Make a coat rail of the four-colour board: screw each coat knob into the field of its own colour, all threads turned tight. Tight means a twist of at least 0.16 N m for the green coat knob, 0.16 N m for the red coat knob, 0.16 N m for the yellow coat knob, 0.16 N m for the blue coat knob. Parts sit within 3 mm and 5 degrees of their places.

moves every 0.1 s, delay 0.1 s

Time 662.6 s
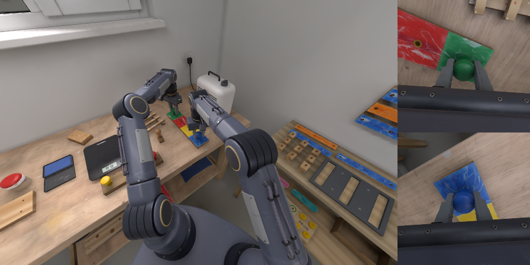C548 R498632361500600500400500503032e526561289 L459632412500600500439500579032e439569336

R501501499500560500500 L501501499500561500500
R501501499500560500500 L501501499500560500500
R501501499500559500500 L501501499500560500500
R501501499500559500500 L501501498500560500500e493508502
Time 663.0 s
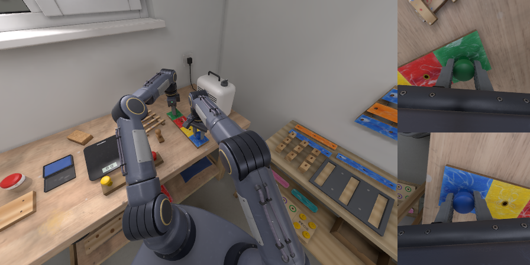C548 R498632361500600500429500570032e522562287 L459633412500600500508500600032e438570336

R501501499500557500500 L501501498500557500500
R501501499500548500500 L501501498500549500500
R501501499500537500500 L501501498500538500500
R501501499500522500500 L501501498500523500500
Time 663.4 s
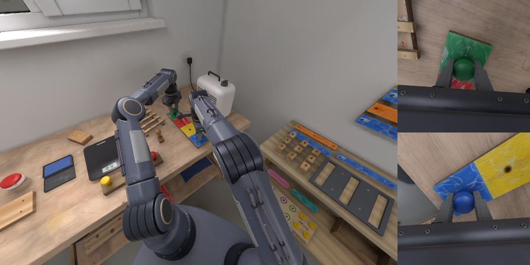C548 R498632361500600500494500600032e519562286 L459633412500600500573500568032e436572336

hold
hold
hold
R501501499500500499510 L501501498500500500510
hold
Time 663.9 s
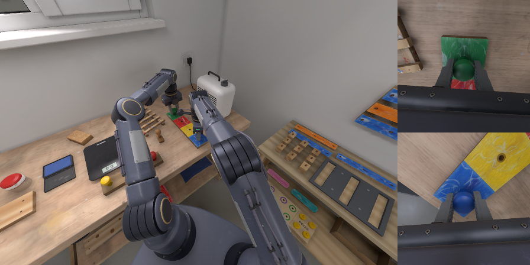C548 R497632361500600500507500600032e518563286 L459633412500600500582500558032e436572336

hold
hold
hold
R501499498
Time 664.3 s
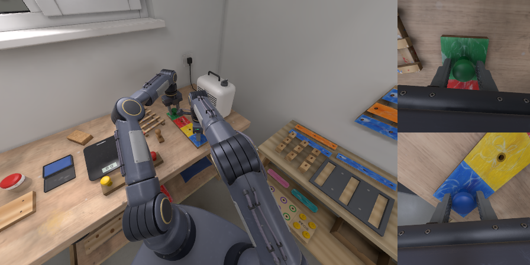C548 R498633361500600500507500600042e518563286 L459633411500600500582500558042e436572336

R501499498500492500500 L500498499500493500500
R500499498500480501500 L500499499500480500500
R500499499500465501500 L501499499500465500500
R501499499500452500500e505501502 L501499499500452500500
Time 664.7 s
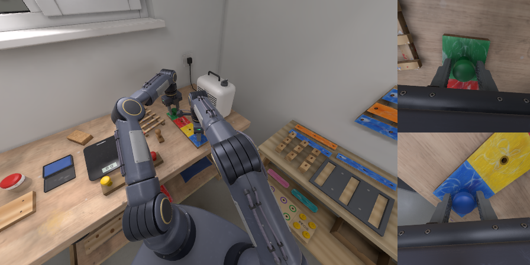C548 R498633361500600500489500599042e520562286 L459633411500600500570500572042e436572336

R501499499501444500500 L501498498500444500500
R500499498500442500500 L500498498500442500500
R501499498500441500500 L500498498501441500500e502498501
R501499499500441500500 L501499499501441500500
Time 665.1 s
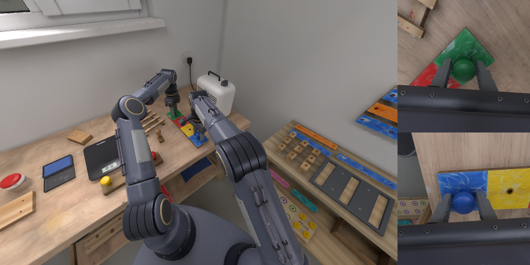C548 R498632361500600500416500554042e523561287 L459633411500600500489500599042e438569336

R501499499500442500500 L500499499500442500500
R500499499500440500500 L501499499500441500500
R501499498500442500500 L501499499500441500500
R501499498500441500500 L500499498500441500500
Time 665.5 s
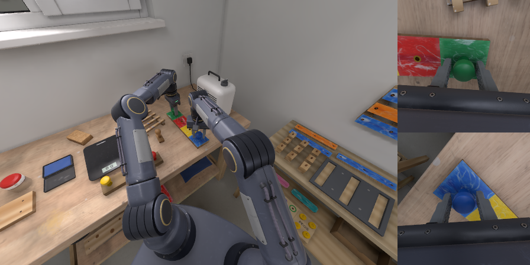C548 R498632361500600500401500485042e527561289 L459633411500600500426500568042e440568335

R500499498500441500500 L500498498500441500500
R500499499500441500500 L500498498500441500500
R500499499500440500500 L501498499500440500500
R501499499500441500500 L500499499500441500500e504500501
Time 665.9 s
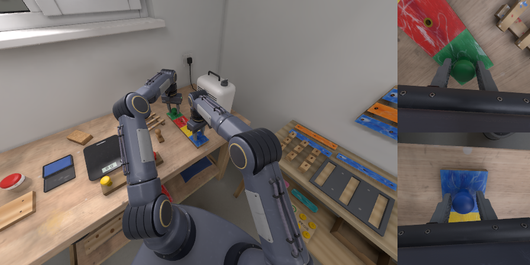C548 R498632361500600500454500411042e532562291 L459633411500600500402500480042e443566335

R500499499500441500500 L501499499500441500500
R501499499500442500500 L500499498500441500500
R501500498500442500500 L501499498501442500500
R501499498500441500500 L501499498501441500500
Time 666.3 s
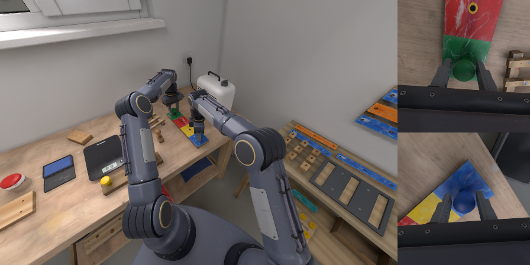C548 R498633361500600500534499406042e535563293 L459633411500600500449500414042e445564334

R500499498500441500500 L501499499501442500500
R500499499500441500500 L500499499500441500500
R501500499500442500500e505504503 L500498499500441499500
R500499499500441501500 L500499499500441499500
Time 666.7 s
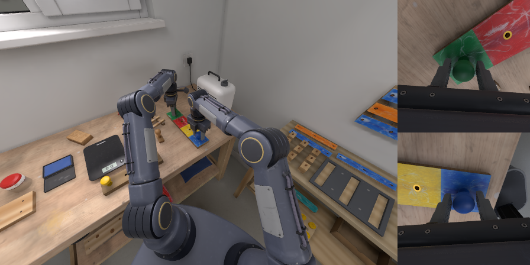C548 R498632361500600500588499452042e538564295 L459633411500600500519500402042e449563334

R500499498500446501500 L500498499500446500500e504501500
R501499499500456500500 L501499498500456501500
R501499498501469500460 L501499498500470500460
R501499499501486500460 L501499498500486500460
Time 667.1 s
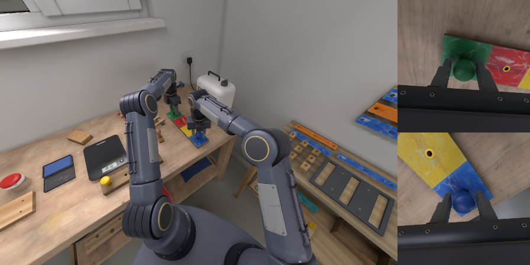C548 R498632361500600500598500520042e541565296 L459633411500600500578500437042e450562334

R500499499500496500460 L500499499501496500460
hold
hold
R501499498500501500490 L501498499500500500490
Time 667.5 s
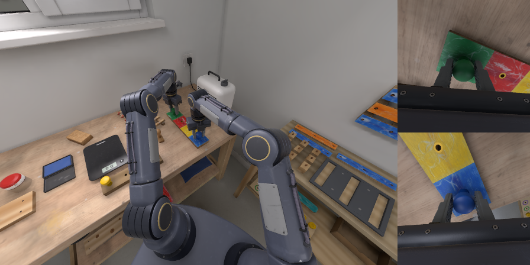C548 R497632361500600500596500527032e541565296 L459633411500600500582500443032e450562334

R501500498500508500490 L501499499500508500490
R501500498500521500490 L500499499500521500490
R501501498500538500500 L500500498500538500500
R501501498500551500500 L500500498500551500500
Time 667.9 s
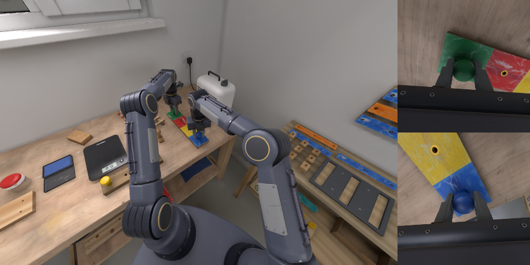C548 R497632361500600500600500508032e540564295 L459633411500600500569500428032e449562334

R501501498500560500500 L500500498500560500500
R500501498500562500500 L500500499500561501500
R500501498500563500500 L500500499500562501500
R500501498500563500500 L500500499500562500500e491507503
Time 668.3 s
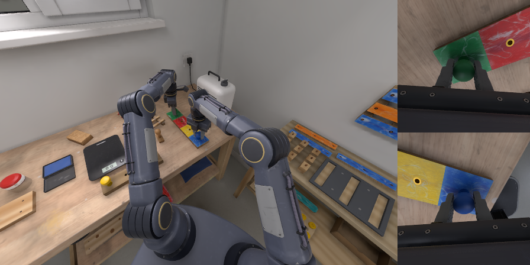C548 R498632361500600500573500432032e537563294 L459633412500600500494500400032e447564334

R500501499500563500500 L500500499500563500500
R500501499500564500500 L500500499500564500500
R500501499501563500500 L500500499500563500500
R500501499501564500500 L501500498500563500500
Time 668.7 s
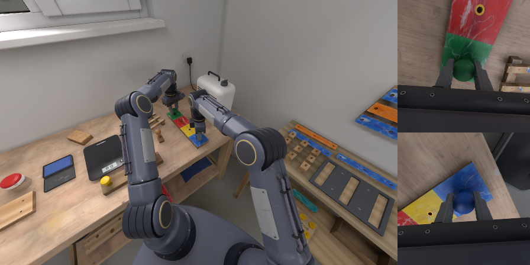C548 R498632361500600500493500400032e533562292 L459633412500600500418500442032e443566335

R500501499500563500500 L501500498500563500500
R500501499500563500500 L501500498500563500500e492507502
R500501499500563500500 L501500498500563500500
R500501500500563500500 L500500498500563500500
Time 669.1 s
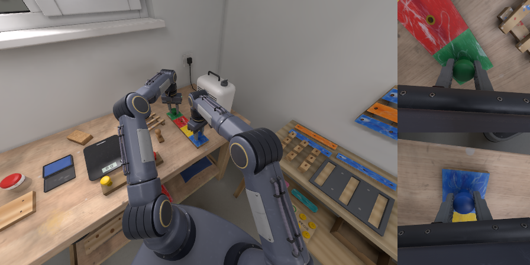C548 R498632361500600500418500442032e529561290 L459633412500600500404500527032e441568335

R501501500500563500500e485503496 L501500499500563500500
R501501500501564500500 L501500499500563500500
R501501499501564500500 L501500499500563500500
R501501499500563500500 L501500498501563500500
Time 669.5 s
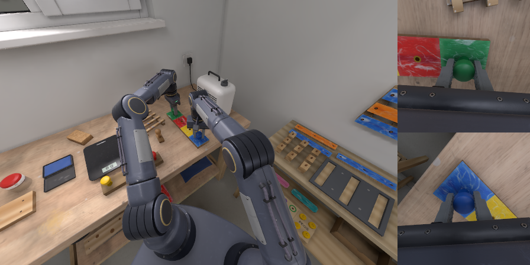C548 R498632361500600500404500527032e524561288 L459633412500600500460500592032e439569336

R501501499500564500500 L501500498501564500500e491508503
R501501499500564500500 L501500499500563500500
R501501499500558500500 L501500499500557500500
R501501499500546500500 L501500499501546500500
